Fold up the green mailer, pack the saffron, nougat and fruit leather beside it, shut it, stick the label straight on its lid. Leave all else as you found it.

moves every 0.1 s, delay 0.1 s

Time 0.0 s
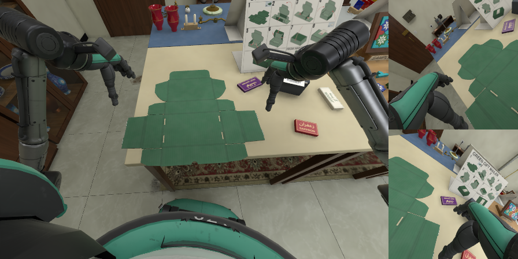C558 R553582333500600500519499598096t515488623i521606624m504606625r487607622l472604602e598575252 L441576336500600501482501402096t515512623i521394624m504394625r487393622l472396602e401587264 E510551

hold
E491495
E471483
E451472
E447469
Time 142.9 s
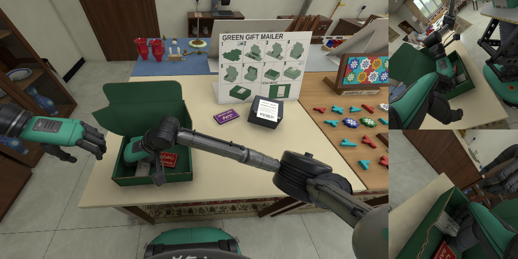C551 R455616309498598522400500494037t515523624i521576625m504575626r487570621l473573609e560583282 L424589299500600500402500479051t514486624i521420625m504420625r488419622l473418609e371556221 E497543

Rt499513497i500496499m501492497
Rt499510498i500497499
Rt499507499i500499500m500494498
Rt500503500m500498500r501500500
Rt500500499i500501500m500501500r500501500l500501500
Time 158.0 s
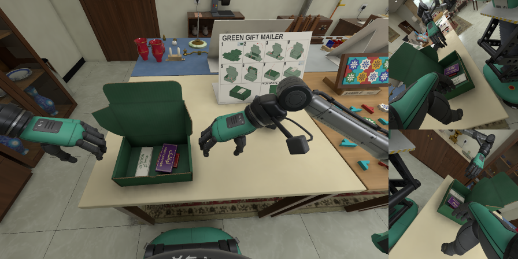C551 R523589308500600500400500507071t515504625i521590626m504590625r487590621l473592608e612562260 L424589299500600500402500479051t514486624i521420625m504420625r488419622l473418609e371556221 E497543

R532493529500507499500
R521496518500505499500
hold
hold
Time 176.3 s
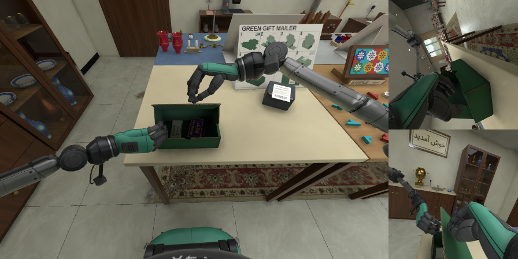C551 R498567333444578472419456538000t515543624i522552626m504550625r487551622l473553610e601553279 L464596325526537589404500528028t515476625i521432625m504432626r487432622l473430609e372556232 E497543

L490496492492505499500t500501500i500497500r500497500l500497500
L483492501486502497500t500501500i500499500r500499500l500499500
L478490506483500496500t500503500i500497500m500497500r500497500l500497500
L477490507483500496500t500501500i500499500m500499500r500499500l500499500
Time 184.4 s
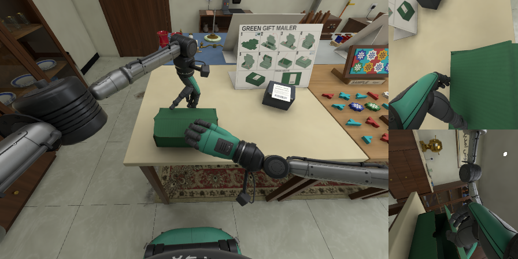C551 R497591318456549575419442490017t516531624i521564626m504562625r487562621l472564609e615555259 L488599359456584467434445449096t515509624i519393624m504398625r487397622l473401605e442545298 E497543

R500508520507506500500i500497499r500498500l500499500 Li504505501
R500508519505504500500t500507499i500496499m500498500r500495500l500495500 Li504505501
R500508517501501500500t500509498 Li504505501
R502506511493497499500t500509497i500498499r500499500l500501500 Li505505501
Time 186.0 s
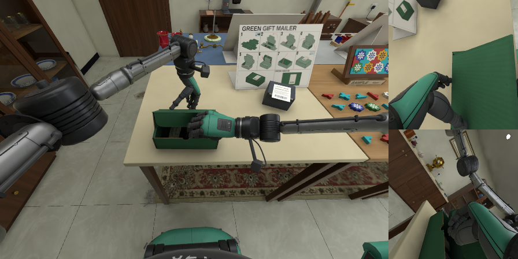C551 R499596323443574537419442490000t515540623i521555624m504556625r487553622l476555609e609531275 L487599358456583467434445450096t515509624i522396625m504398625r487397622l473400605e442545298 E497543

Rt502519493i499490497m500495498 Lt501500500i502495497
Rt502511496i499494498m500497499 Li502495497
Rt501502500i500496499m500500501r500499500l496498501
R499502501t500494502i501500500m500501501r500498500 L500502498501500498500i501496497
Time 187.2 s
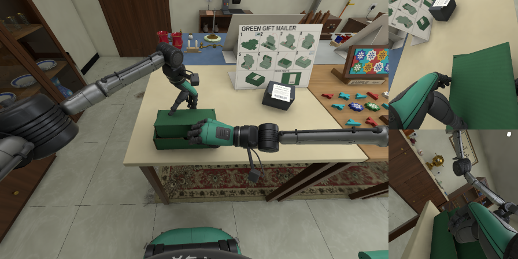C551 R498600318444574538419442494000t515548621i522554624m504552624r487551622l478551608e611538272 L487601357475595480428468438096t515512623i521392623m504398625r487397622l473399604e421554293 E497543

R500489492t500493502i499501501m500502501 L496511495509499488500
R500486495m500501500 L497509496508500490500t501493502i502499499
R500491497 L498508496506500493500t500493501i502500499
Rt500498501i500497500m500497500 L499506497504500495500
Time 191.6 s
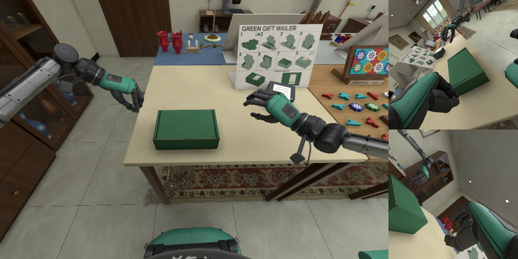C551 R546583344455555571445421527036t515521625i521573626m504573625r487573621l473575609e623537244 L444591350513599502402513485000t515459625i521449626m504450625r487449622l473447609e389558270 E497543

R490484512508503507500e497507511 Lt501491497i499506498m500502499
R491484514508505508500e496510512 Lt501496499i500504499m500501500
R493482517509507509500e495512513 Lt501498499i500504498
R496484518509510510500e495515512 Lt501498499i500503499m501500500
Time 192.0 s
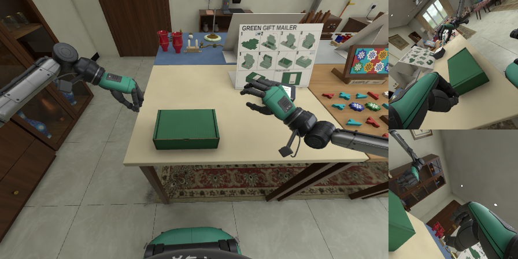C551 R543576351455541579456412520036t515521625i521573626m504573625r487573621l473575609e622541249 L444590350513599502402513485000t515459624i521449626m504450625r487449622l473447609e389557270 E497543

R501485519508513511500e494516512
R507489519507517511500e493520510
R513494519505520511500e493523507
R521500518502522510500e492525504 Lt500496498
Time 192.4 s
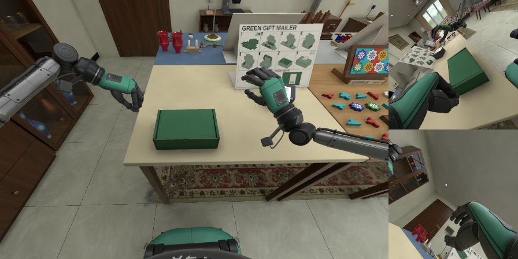C551 R546570359470526592476405519036t515521625i521573626m504573625r487573621l473575609e619549253 L444590350513599502402514485000t515460624i521450625m505450625r487449622l473447609e389557270 E497543

R528506517499523509500e492525501
R533513513497525509500e492525498
R537519509495525508500e492525495 Lm500501500
R539524505492525506500e493524492
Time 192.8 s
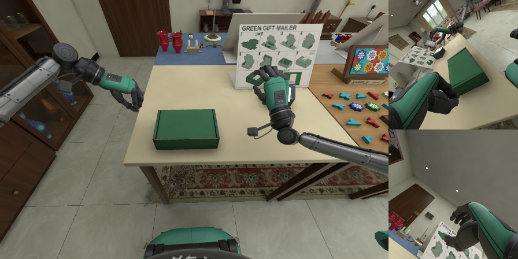C551 R561575366499527596497404527036t515521625i521573626m504573625r487573621l473575609e616560252 L444591350513599502402514485000t514460624i521450625m505450625r487449622l473447609e389558270 E497543

R539527500490524505500e494522491
R538529496490522504500e494519490 Le498497500
R534528494490519503500e495516490
R529524492491515502500e495513490
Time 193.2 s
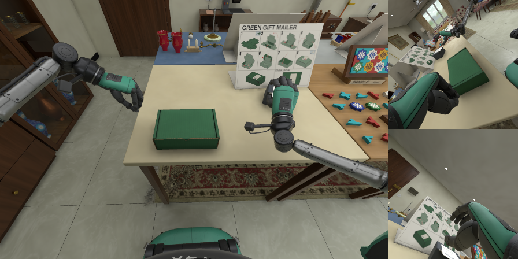C551 R578588364527542587514409539036t515521625i521573626m504573625r487573621l473575609e613567248 L444590350513599502402513485000t514460624i521450625m505451625r487449622l473447609e388557270 E497543

R523520492492512501500e497510492
R516514494494509501500e497507495
R508509496497505501500e498504497
R503502498499502500500e499502499
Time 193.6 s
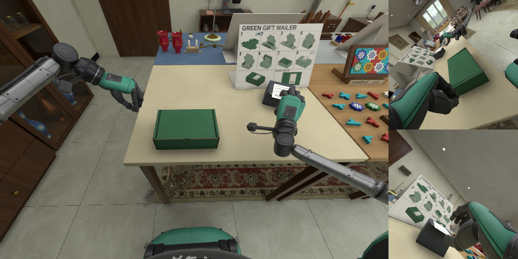C551 R586595361536550579521413545036t515521625i521573626m504573625r487573621l473575609e612570246 L444590350513599502402513485000t514460624i521450625m505451625r487449622l473447609e388556270 E497543

hold
hold
hold
R507509515
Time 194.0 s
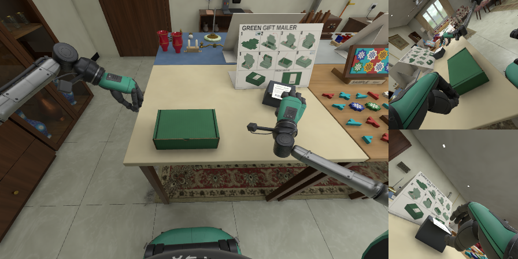C551 R586595361537550578521413545036t515521625i521573626m504573625r487573621l473575609e612571245 L444590350513599502402514485000t514460624i521450625m505451625r487449622l473447609e388557270 E497543

R513518529t500501500i500499500r500499500l500498500
R513515530m500499500
R510506523t500502500i500497500m500498500r500498500l500498500
R509501518t500505499m500499500
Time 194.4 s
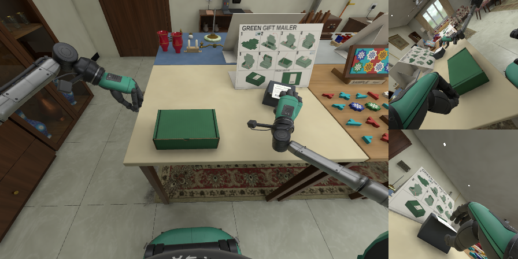C551 R591600372537550578521413545034t515522625i521571626m504572625r487571621l473573609e607575250 L444590350513599502402513485000t514460624i521450625m505451625r487449622l473447609e388557270 E497543

R508499516t500501500m500498500
R505499510m500499500
Li500500499
hold
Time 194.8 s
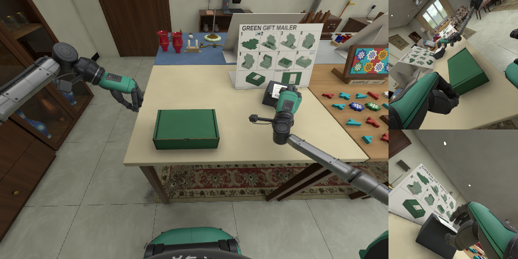C551 R593600377537550578521413545031t515524625i521570626m504570625r487571621l473573609e606576253 L444590350513599502402513485000t514460624i521451625m505451625r487449622l473447609e388557270 E497543

R500499500t500503500i500498500m500498500r500497500l499497500
Rt500504499i500497499m500499500
R500499500t500509498i499495499m500498500 Li501499500
Rt500501500i500499500m499500500l500499500 Lt500496499
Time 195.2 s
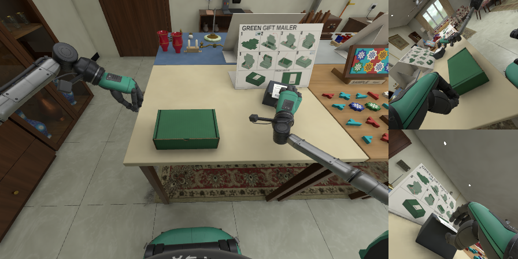C551 R594600377537550578521413545024t515528624i521566625m504569625r487568621l472570609e606576253 L444590350513599502402514485000t514460624i521451625m505451625r487449622l473447609e388557270 E497543

R500499500t500504500i500498500m500499500r500497500l500497500
R500499500t500498501i500500501m500498500r500498500
Rt500501500i500499500m500499500
R500499500t500507498i500495499m500497499
Rt500502500i500497500m500496500r500497500l500497500
hold
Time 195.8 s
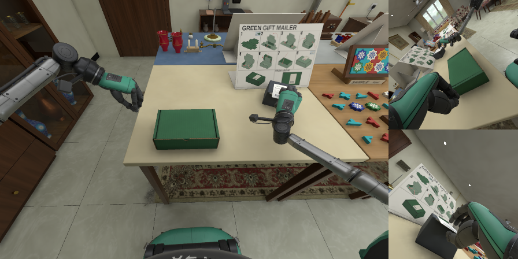C551 R594600377537550578521413545016t515533623i521562625m504566625r487566621l472568609e606576253 L444590350513599502402514485000t514460624i522451625m505451625r487449622l473447609e388557270 E497543

R500499499t500497501i500501500m500501500
Rt500505499i500497499m500500499
R500499500t500501500i500499500m500499500
Rt500505498i500496499m500498500r500497500l500497500
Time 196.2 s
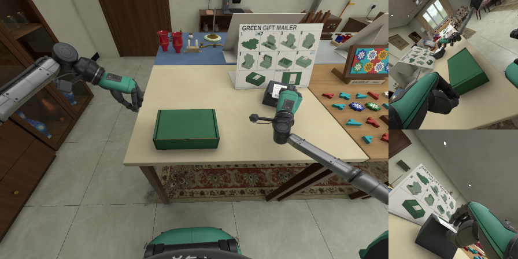C551 R593600377537550578521413545014t515534623i521561625m504564624r487563621l472565609e606576253 L444590350513599502402514485000t514460624i522451625m505451625r487449622l473447609e388557270 E497543

R500499500t500500501i500499501m500497501 Lt500496498
Rt500497501i500501501m500501501
Rt500503500i500499500m500499500
Rt500500501i500497500m500498500r500498500l500498500
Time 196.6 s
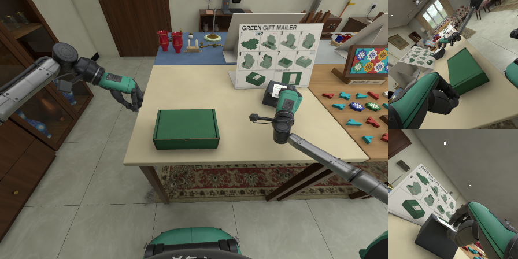C551 R593600377537550578521413545012t515534624i521560625m504563625r487560621l472562609e606576253 L444590350513599502402514485000t514461624i522451625m505451625r487449622l473447609e388557270 E497543

R500499500t500502501m500495500l500497500 Lt500496499
Ri500498500m500495500r500498500l500498500
Rt500506498i500497499m500499499
Rt500503500i500497500m500498500r500498500l500498500 Li500498500
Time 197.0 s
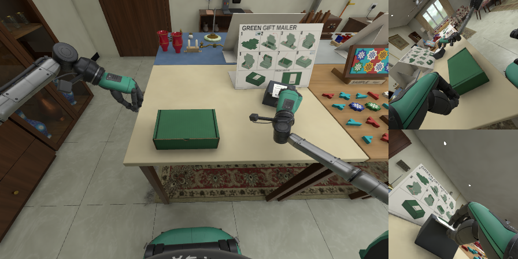C551 R593599377537550578521413545007t515536625i521557625m504558625r487558621l472560609e606576253 L444590350513599502402514485000t514461624i522451625m505451625r487449622l473447609e388557270 E497543

R500499500t500505500i500496500m500496500r500495500l500495500
Ri500496500
Ri500498500m500495500r500495500l500496500
R500499500t500504499i500498499m500499500r500495500l500495500
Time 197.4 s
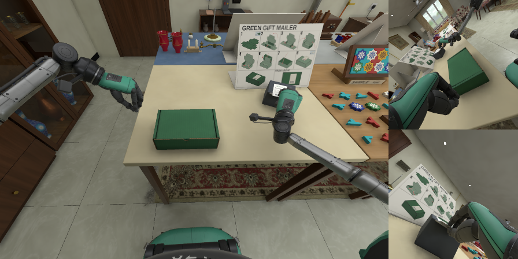C551 R593599377537550578521413545000t515540625i521554626m504554625r487553621l472555609e606576253 L444590350513599502402514485000t514461624i521451625m505451625r487449622l473447609e388557270 E497543

Rt501511496i499495498m500499499
Rt502517493i499492497m500498498
Rt502519493i499491497m501497498r501496498
Rm501496498
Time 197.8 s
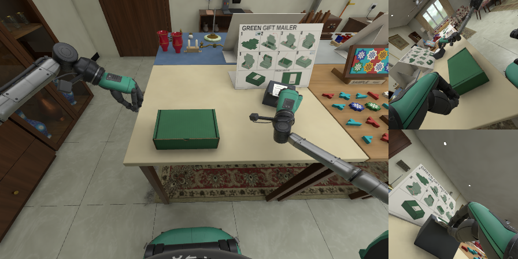C551 R593599377537550578521413545000t515541624i521553625m504554625r487552623l472551609e606576253 L444590350513599502402514485000t514461624i521451625m505451625r487449622l473447609e388557270 E497543

hold
R500500499
R500499499
hold
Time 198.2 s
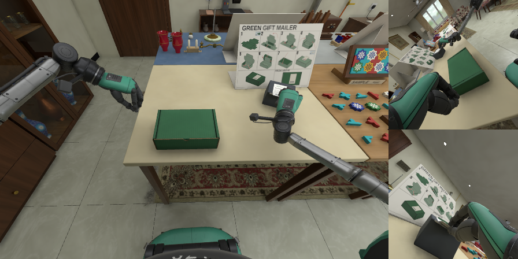C551 R593599377537550578521413545000t515542624i521553626m505554625r487552622l472550609e606575253 L444590350513599502402514485000t514461624i521451625m505451625r487449622l473447609e388557270 E497543

R500498499
hold
hold
hold
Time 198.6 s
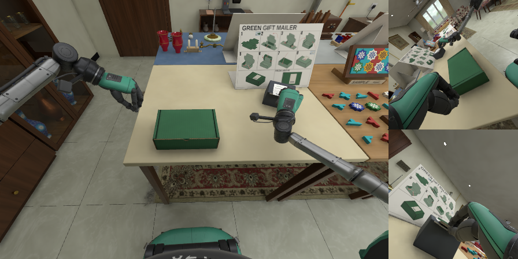C551 R594598377537550578521413545000t515542624i521553626m505554625r487551622l472550609e607575253 L444590350513599502402514485000t514461624i521451625m505451625r487449622l473447609e388557270 E497543

R499494498
R499487497
R498476495
R497469494t501515494i499490496
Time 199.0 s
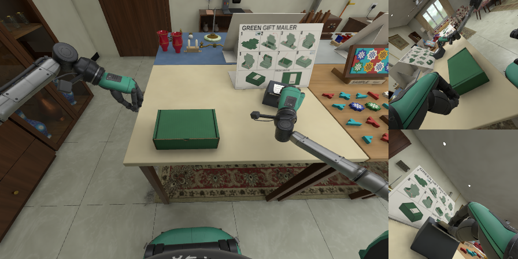C551 R593593376537550578521413545000t515543624i521553626m505554625r488548621l472550609e608573252 L444590350513599502402513485000t514461624i521451625m505451625r487449622l473447609e388557270 E497543

R497467494
R498469494e510484498
R498470495e510484499
R498472495
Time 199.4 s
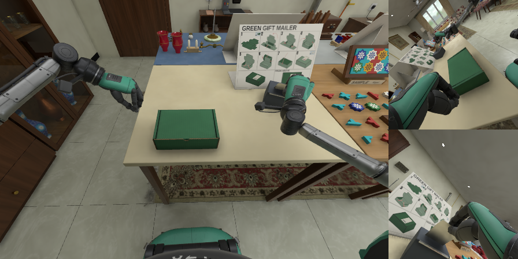C551 R592580373537550578521413545000t515543624i520553626m505554625r488548620l472550609e613567251 L444590350513599502402514485000t514461624i521451625m505451625r487449622l473447609e388557270 E497543

R498483497 Lt500497499
R499493499
hold
hold
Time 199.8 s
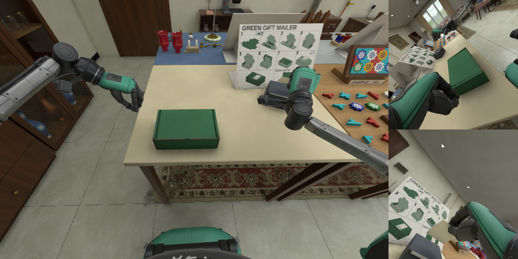C551 R591575372537550578521413545000t515543624i520553626m505554625r488548620l472550609e614565251 L444590350513599502402514485000t514461624i521451625m505451625r487449622l473447609e388557270 E497543

R480500492500497500500 L503500501
R460501484500494500500 L507500501500501501500
R451501481500493500500 L510500501499501502500
R452500481500493500500 L510500501499501503500
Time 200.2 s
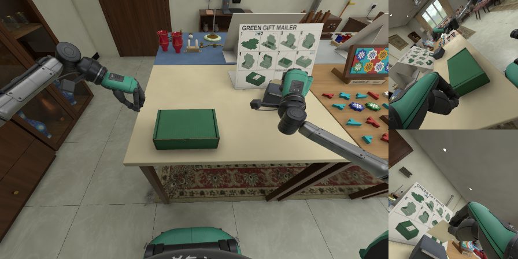C551 R578575367532550581518413547000t515543624i520553626m505554625r488548620l472550609e613568251 L446590350512599502402512485000t514461624i521451625m505451625r487449622l473447609e390557272 E497543

R452500481500493500500 L510500502500501503500
R452501481500493500500 L510500502500501502500
R452501481500493500500 L509500501500501502500
R452501481500493500500 L509500501500501502500
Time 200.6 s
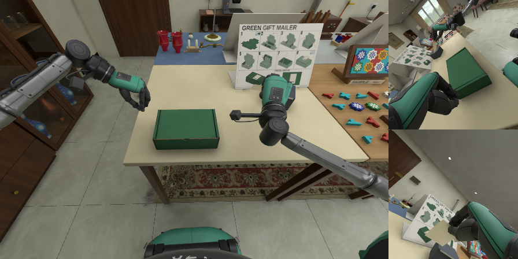C551 R556576359524550583513413548000t515543624i520553626m505554625r488548620l472550609e608574252 L451591351508600501401508487000t514461624i521451625m505451625r487449622l473447609e392556275 E497543

R452501481500493501500e484515507 L510500501500501502500
R452500481500493501500 L510500502500501502500t500496499
R452500482500493500500 L510500502500501502500
R452501482500493500500 L509500502500501502500
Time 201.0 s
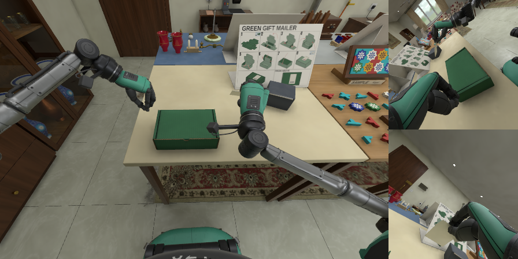C551 R532576351514550585508413549000t515543624i520553626m505554625r488548620l472550609e600582255 L455591352505600501401505489000t514461624i521451625m505451625r487449622l473447609e395556277 E497543

R452501481500493500500 L509500501500501502500
R452501481500493500500 L510500501500501502500
R452500481500492500500 L510500501500501502500
R452500481500492500500e474513508 L510500502500501502500
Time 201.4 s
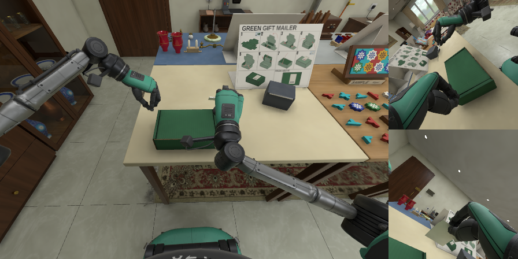C551 R514577344506550586503413550000t515543624i520553626m505554625r488548620l472550609e589590258 L459591352502600500401502490000t514461624i521451625m505451625r487449622l473447609e398556280 E497543

R452501481500493500500e472512508 L510500502500501502500
R456502483500494500500e473511506 L509500502500501502500
R473511488500496501500
R491520494
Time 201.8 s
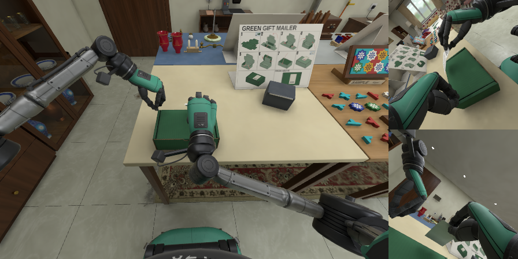C551 R496579337499550587500413550000t515543624i520553626m505554625r488548620l472550609e578594260 L462592353500600500400500491000t514461624i521451625m505451625r487449622l473447609e400556282 E497543

R499521497500499500500
R501517497
R501517495
R501518492
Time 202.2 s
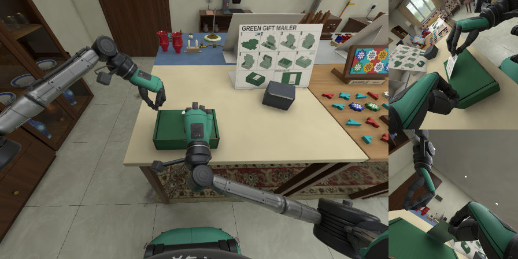C551 R496588335499550587499413550000t515543624i520553626m505554625r488548620l472550609e579595257 L462592353500600500400500491000t514461624i521451625m505451625r487449622l473447609e400556282 E497543

R500520491504500500500t501514494i500489495m499497499
R500520491507500500500
R500514494505500500500
hold
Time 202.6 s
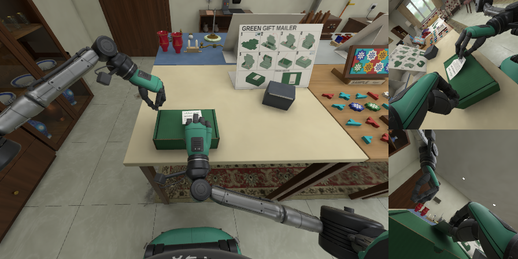C551 R496595332499544590499410544000t515543624i521553625m503554625r488548620l472550609e580596254 L462592353500600500400500491000t514461624i521451625m505451625r487449622l473447609e400556282 E497543

hold
hold
R496500497500504500500
R493500495500507500500
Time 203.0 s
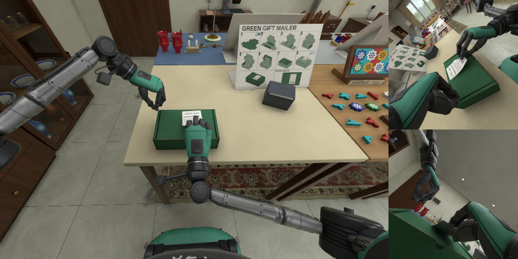C551 R495595332500544590500410544000t515543624i521553625m503554625r488548620l472550609e578597253 L462591353500600500400500491000t514461624i521451625m505451625r487449622l473447609e400556282 E497543

R494500496500505500500
R498499498500502500500
hold
hold
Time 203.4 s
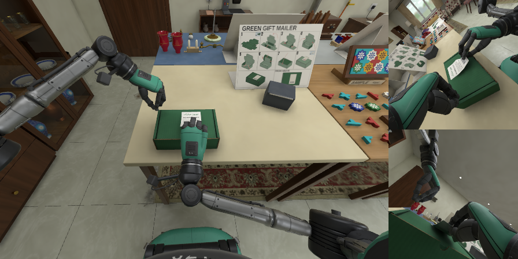C551 R494595331505544590502410544000t515543624i521553625m503554625r488548620l472550609e574599253 L462592353500600500400500491000t514461624i521451625m505451625r487449622l473447609e400556282 E497543

R500500500
hold
L511502500
L532505500
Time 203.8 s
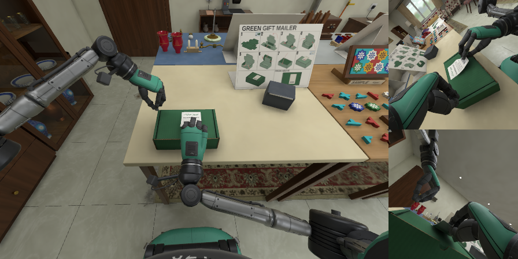C551 R494595331505544590502410544000t515543624i521553625m503554625r488548620l472550609e575599253 L466592353500600500400500491000t514461624i521451625m505451625r487449622l473447609e401556282 E497543

L547508500
L551509500e525502514
L550509499
L549508499i500499500
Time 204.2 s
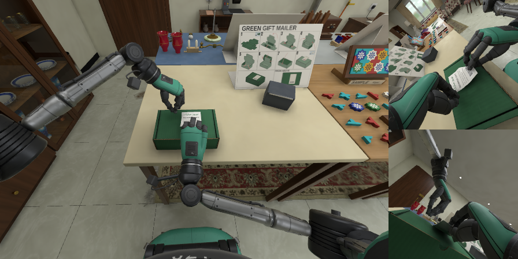C551 R494595331505544590502410544000t515543624i521553625m503554625r488548620l472550609e574599253 L487596353500600499400500491000t514461624i521451625m505451625r487449622l473447609e412557288 E497543

L538510500
L519514500
Rt501507498i500495498m500498499 L504513500
Rt500499500i500499500m500499500 L499507500
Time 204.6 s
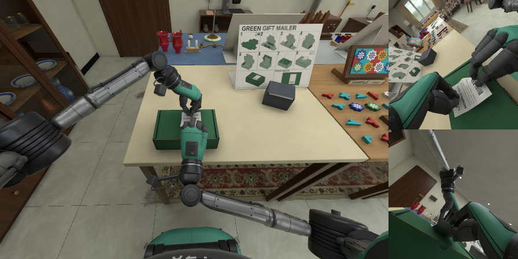C551 R494595331505544590502410544000t515542624i521553625m503554625r488548620l472550609e574599253 L495600353500600500400500491000t514461624i521451625m505452624r487449622l473447609e419559290 E497543

Ri500501500m500501500r500501500l500501500 Lt501492498i500504499r500504500l500504500
Rt500499500i500502500m500502500r500502500l500502500 L499506500
Rt500499500i500503500m500503500r500503500l500503500 Li500504498
Rt500498500i500503500m500504500r500504500l500504500 Lt501492498i499505498
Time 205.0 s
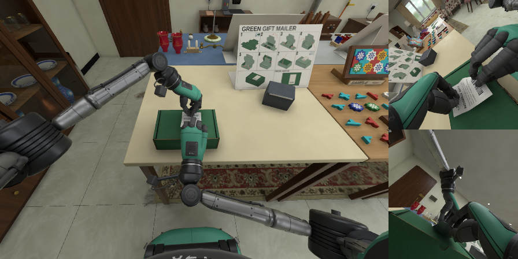C551 R494595331505544590502410544000t514541624i521555625m503556625r488550620l472552609e574599253 L495600353500600500400500491000t514460624i522452625m505451625r487453622l473451609e418560290 E497543

Rt501490500i500508500m500508500r500512501l500510500 Lt501493498i499504498
Rt501486499i500508500m500507500r500510500l500513500 Lt501492498i499505498
Rt501487499m501505500r500510501
Rt501492499i500503500r500506501l500506500
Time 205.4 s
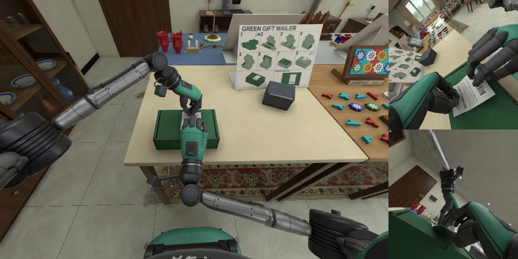C551 R494595331505544590502410544022t515527624i521563625m503564625r488561621l473565609e574599253 L495600353500600500400500491000t514460624i522451625m505451625r487453622l473451609e418559290 E497543

Rl500502500
hold
R500499495t501501500
R500498488t501502500e502500498 L500508500
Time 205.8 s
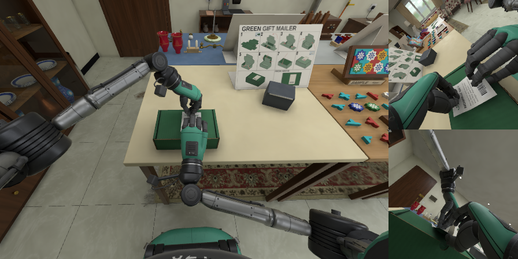C551 R494595330505544590502410544026t516524624i521565625m504565625r488565622l473567609e575599253 L495600353500600500400500491000t515459624i522451625m505451625r487453622l473451609e419559290 E497543

R500497482t500503500
R500496480t500504500 L498510500t499492498i498506498
R507492474 L497512501
R521487467t499504499 L497515502
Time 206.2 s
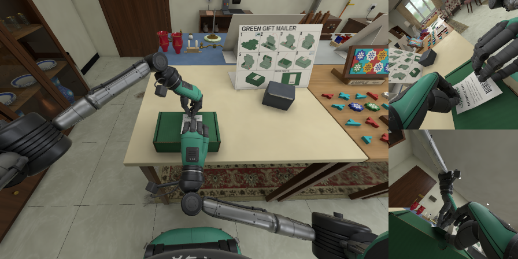C551 R496593324505543590502410543024t517526625i521565625m504565625r488565622l473567609e577599251 L495600352501600500400501491000t517458624i522450626m505451625r487453622l473451609e419560290 E497543

R524487470 L497517502l499498500
R515495488t499501500 Lm500501499l499500500
R504500500
Ll500501500
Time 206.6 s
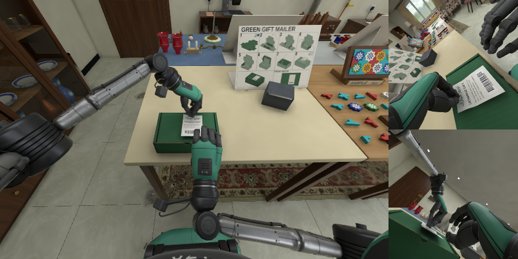C551 R502590316504544590502410544021t515529624i521565625m504565625r488565622l473567609e584597247 L495600353501600500400501491000t516458624i522450626m505451625r487453622l472451609e419560291 E497543

hold
hold
hold
R501502505
R501502506
